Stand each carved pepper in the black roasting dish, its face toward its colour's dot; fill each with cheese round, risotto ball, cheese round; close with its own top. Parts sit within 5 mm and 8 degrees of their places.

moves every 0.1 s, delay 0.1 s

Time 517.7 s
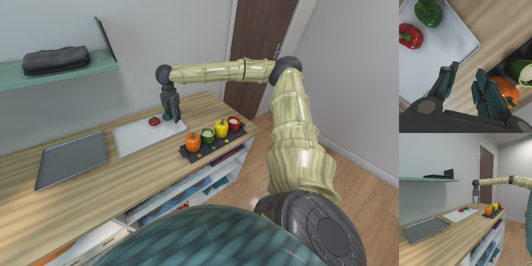C545 R464622396500600499589499454039e586557383 E471545

R455516537501513500500e451505511
R456515536502512501500e453508509
R460515533502511501500e458507506
R465513529501510501500e461506504
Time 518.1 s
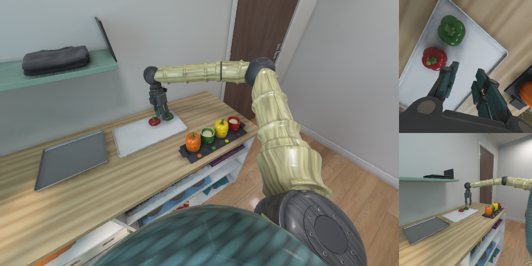C545 R445629412500600499579499439039e564559388 E471545

R470511524501509500500e464508503
R474509521502507500500
R479508517502505501500
R484506513501505501500
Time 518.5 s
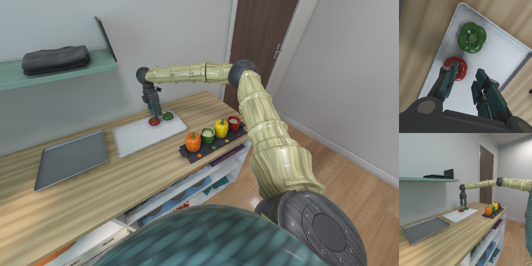C545 R432634422500600499571499429039e548562389 E471545

R490504509
R493503506501502500500
R497501503
hold
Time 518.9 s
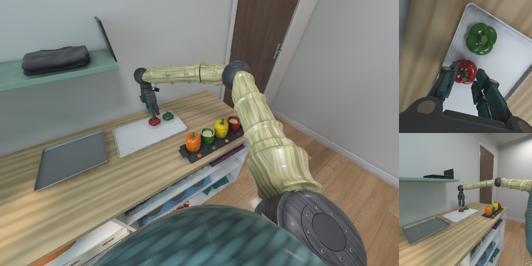C545 R428636426500600500568500426039e541562389 E471545

hold
hold
R500505500
R501510501e502508501
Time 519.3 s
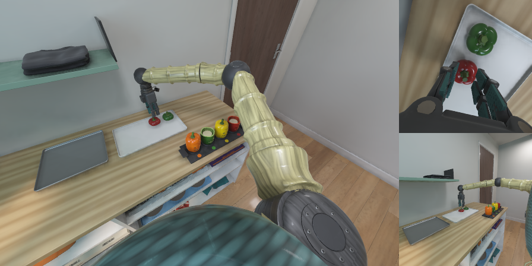C545 R428636426500600500568500426039e541562389 E471545

R501515501e503511501
R501517501
R501515500
R500508500
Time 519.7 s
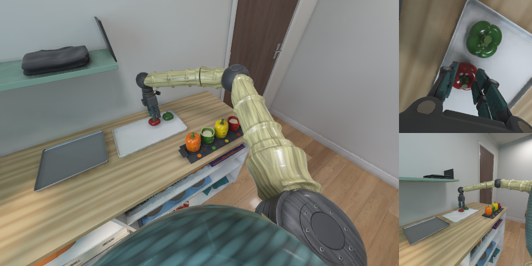C545 R428642426500600500568500426039e541566390 E471545

R500503499
hold
hold
R500500500500500500468
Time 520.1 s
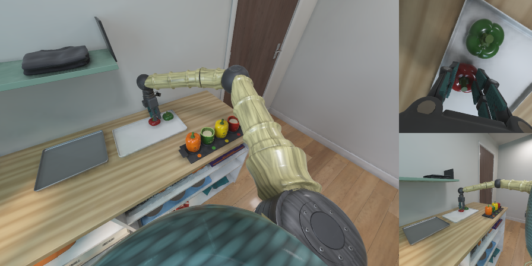C545 R428644426500600500568500426039e541567390 E471545

hold
hold
hold
hold
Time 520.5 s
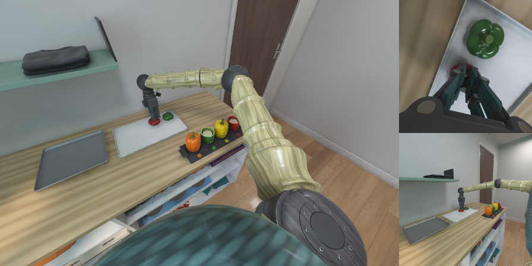C545 R428644427500600500568500426011e541567390 E471545

hold
R499499500500500500496
R499499500500500500504
hold
R500500499
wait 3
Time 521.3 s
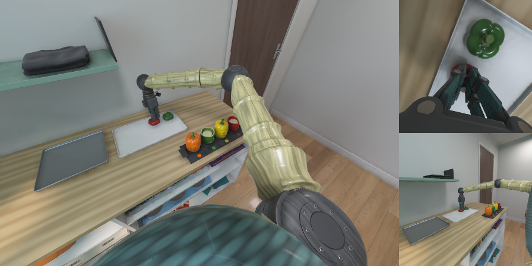C545 R428644426500600500568500426010e541567390 E471545

R500493500
R500485500
R501473499e504490499
R503466499e505489499
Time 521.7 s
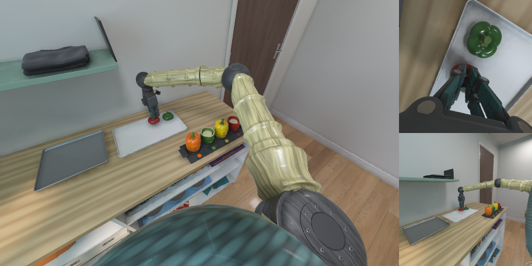C545 R428640426500600500568500426010e541565389 E471545

R511467499500498500500
R522472499500494500500
R536479498499486500500e536493499
R548487497499478500500e548498498
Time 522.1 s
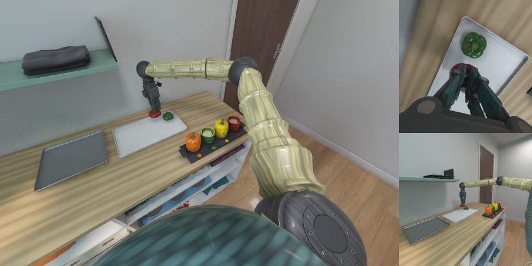C545 R435626426500600501573501431010e548559389 E471545

R553492497499474500500e552499496
R553493497500473499500e550500494
R553493497500473499500e550502492
R554493497499473499500e549503490
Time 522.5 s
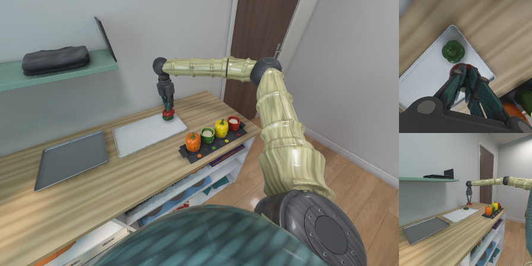C545 R458623425499600501593501464010e569559387 E471545

R554493496499472499500e550502487
R553493496499472499500e550504485
R553493497499472499500e547505484
R554493497500473499500e548505481
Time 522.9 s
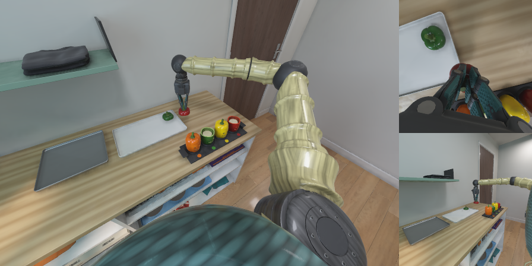C545 R482620424499600500600501505010e592560382 E471545

R554492497500473499500e547505479
R554491496499473499500e545507478
R553492495499472499500e543509477
R553492493500472499500
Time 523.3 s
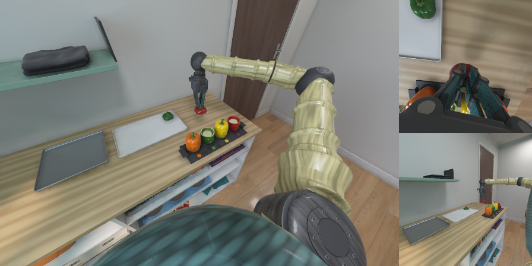C545 R506616422499600500589500545010e612563373 E471545

R553492490500473499500
R552492487499473499500
R551495485499472499500
R549497483499473500500
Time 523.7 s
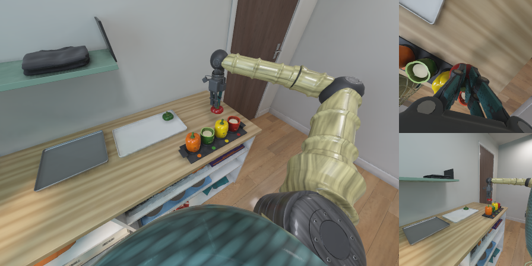C545 R529613418499600500564500577010e631566361 E471545

R546499481499476500500
R540501481500479499500
R530506484500486499500
R521511488499492499500
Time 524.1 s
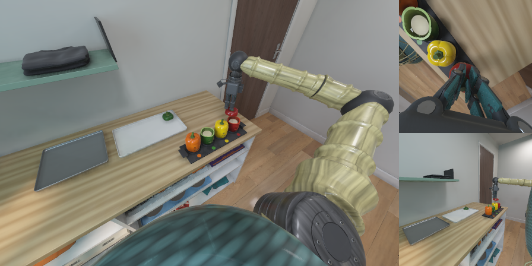C545 R548613410499600501534500594010e646572347 E471545

R511515494
R504518497500499500500
R501515499
R500509499
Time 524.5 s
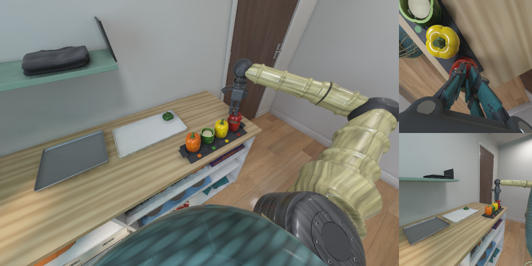C545 R552621408500600500529500596010e651575341 E471545

hold
hold
hold
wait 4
R498502501
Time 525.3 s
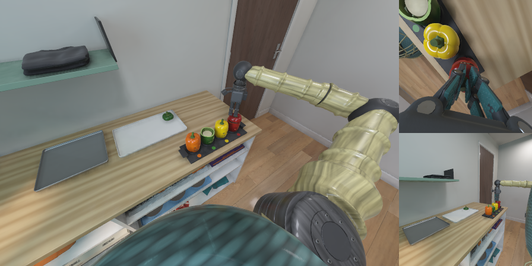C545 R552622408499600500529500596010e652576341 E471545

R497505501
R497506501
R498505500
R499504499
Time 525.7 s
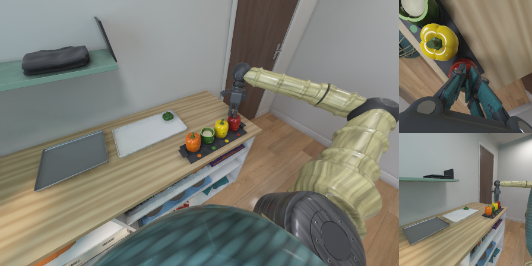C545 R552624408500600500529500596010e651576341 E471545

R499503499
hold
hold
R500499500500500500529
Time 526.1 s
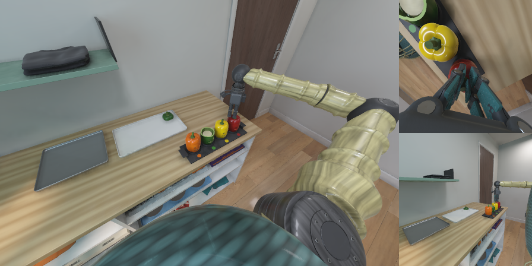C545 R552625408499600500529500596010e651576341 E471545

hold
hold
R499500499
hold
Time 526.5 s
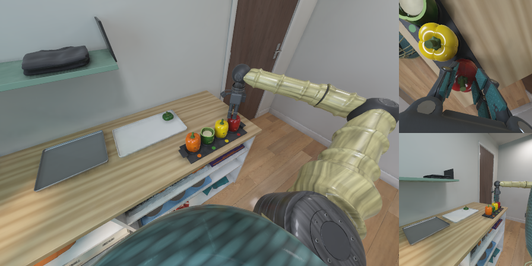C545 R552625408499600500529500596039e651576341 E471545

hold
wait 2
R499492500
R497486500
R490484501500499500500
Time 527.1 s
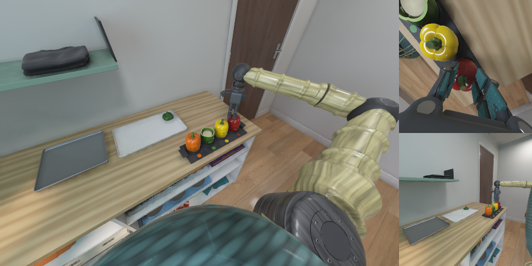C545 R551623408499600500529500596039e651576341 E471545

R480486504500497500500e488495515
R464493509500493500500
R449502513500488500500
R440506515500485499500
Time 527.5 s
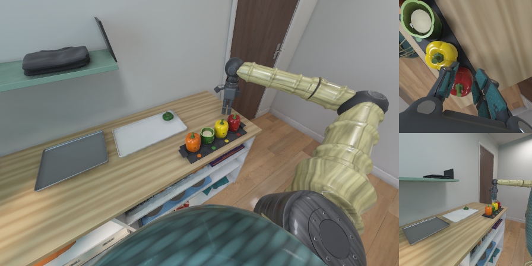C545 R540619411499600500522500598039e645573348 E471545

R437508515500484499500
R438509515501483500500e451492538
R438511515501483501500e450497535
R438512515501484501500
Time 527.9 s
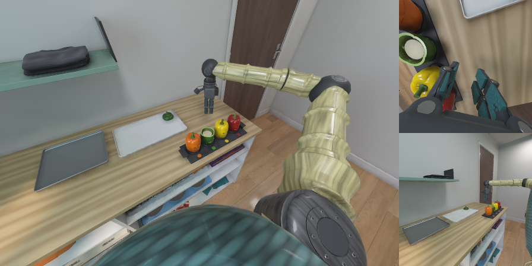C545 R513623418500600499497501600039e624567366 E471545

R437511515501484501500
R438509515501483500500e444496527
R438509515501483500500e442501525
R438510515501484500500e441502522
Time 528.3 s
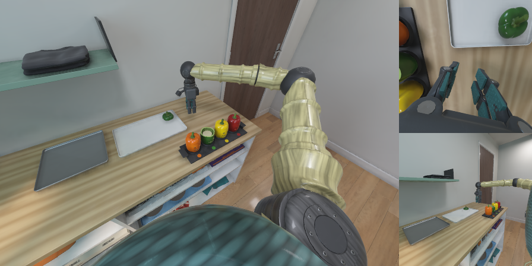C545 R486628425500600499472501596039e600565379 E471545

R441510515501484501500e443502518
R446508513501485501500e447503514
R452507512501487501500e454504510
R458506511501489501500e457503508
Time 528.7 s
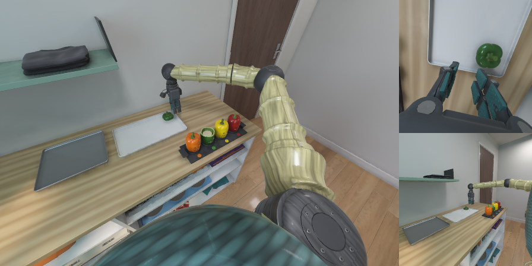C545 R461632430500600499451501587039e575566387 E471545

R464507510501491500500e464504505
R472506507501492500500
R478505505501494500500
R485503504501496501500
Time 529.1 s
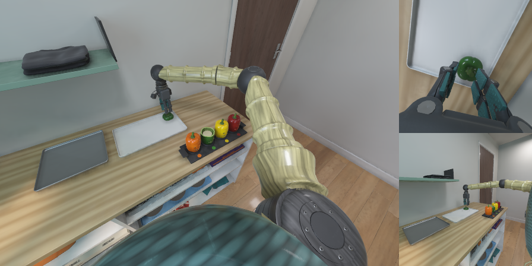C545 R447635434501600499440501580039e559568390 E471545

R491502503
R496501501500499500500
R499500500500499500500
hold
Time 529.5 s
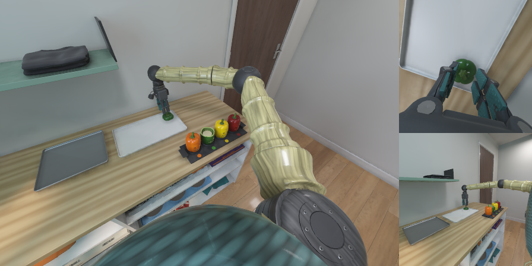C545 R443636435500600500437501578039e553568390 E471545

hold
R500504498
R499510497
R499515497
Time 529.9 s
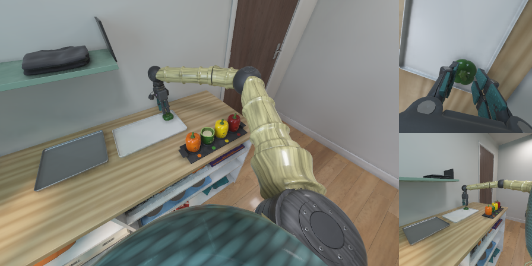C545 R443637435500600500437500578039e554568390 E471545

R499516498e499510501
R499513499e499510501
R500509499
R500504499
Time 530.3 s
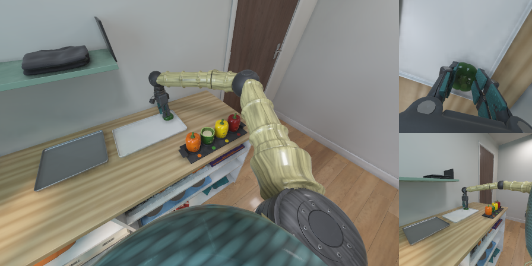C545 R443643434500600500437500578039e553572390 E471545

hold
hold
R500500500500500500468
hold
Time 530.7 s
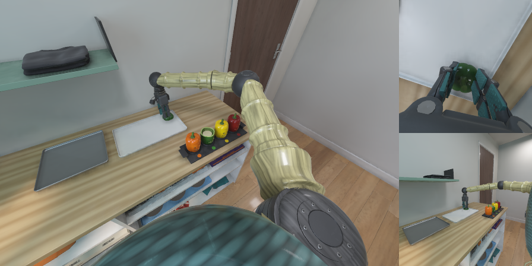C545 R443644434500600500437500578039e554572390 E471545

hold
hold
hold
hold
R499499499501500500496
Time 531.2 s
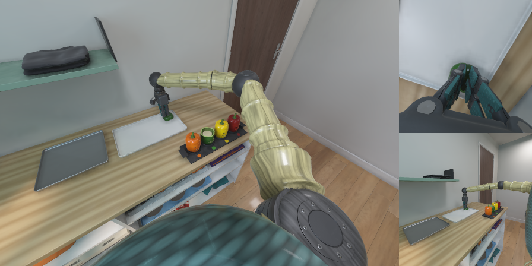C545 R443644434500600500437500578011e554572390 E471545

R499499499501500500504
R500499499500500500500
hold
R500500500
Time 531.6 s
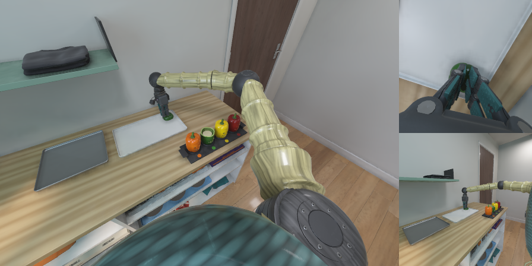C545 R443644434500600500437500578010e554572390 E471545

hold
hold
hold
R500493499
R501485499
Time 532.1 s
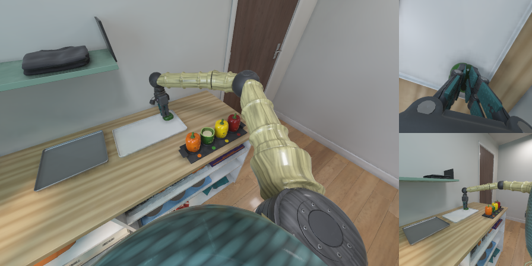C545 R443644434500600500437500578010e554572390 E471545

R504477497500501500500
R509474493500504500500e513489498
R518477487500513500500e521491498
R526484481500521500500e532492496
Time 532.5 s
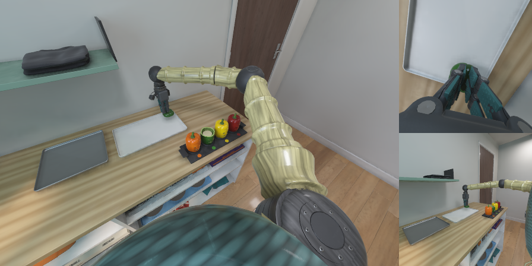C545 R446634432500600501441499581010e557567390 E471545

R528488481500526500500e533491495
R527490481499528500500e530494495
R526491481499528500500e530494494
R526491482499528500500e530494493
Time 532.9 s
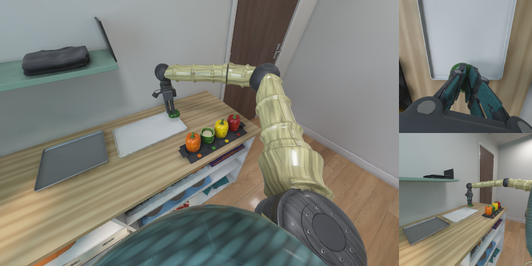C545 R458629424499600501477499597010e571564388 E471545

R526490482499528500500e527495493
R526490481499528500500e528495492
R526490481500529499500e529495491
R526490481500529499500e527496491
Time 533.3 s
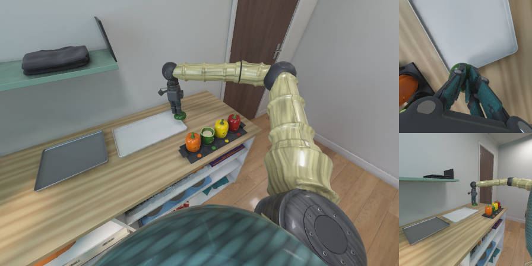C545 R469625416499600501519499598010e584562385 E471545

R525491482499528500500
R525491482499528500500
R526490482499528500500
R526489482500528500500e528499488
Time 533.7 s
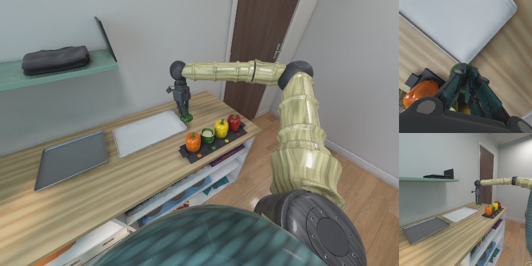C545 R481621408500600501558500581010e596560380 E471545

R526490481500528500500e526502488
R526490482499528500500e526500487
R525490482499528500500e526498486
R525490481499529500500e524499486
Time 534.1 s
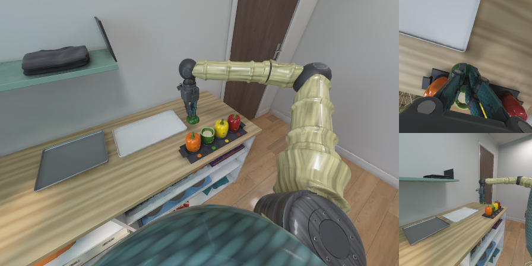C545 R492617400499600501587500550010e608559374 E471545

R526490481500528499500e526501485
R526491482500528499500e525503485
R526494482499528500500
R526498481499526500500
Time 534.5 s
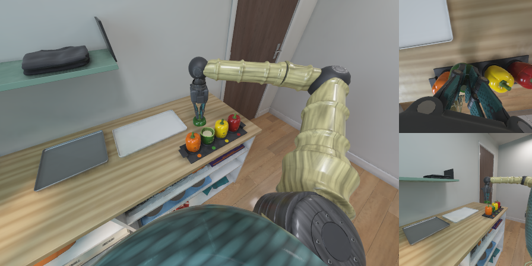C545 R504613392500600501600500509010e620560368 E471545

R525504482500521500500
R521509485500514500500
R512515491499507500500
R505518497
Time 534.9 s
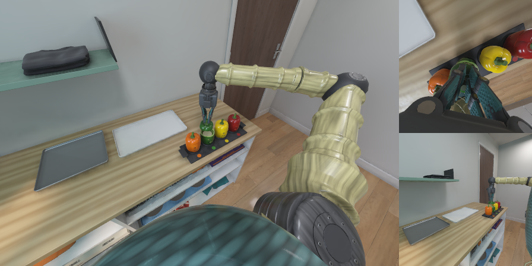C545 R514616385499600501598501482010e631563361 E471545

R501515499500501499500
R500510499
R499504499
hold
